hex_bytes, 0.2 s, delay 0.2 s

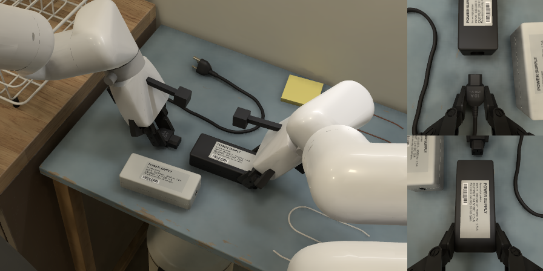R 141 886 667, -44 88 19, 39 0 92, 59. L -44 888 750, 40 90 -17, -39 0 -92, 29. Camera 918, 4 77 64, 100 -5 0

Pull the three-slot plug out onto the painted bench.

80080080080080080003F80080080080080080061C
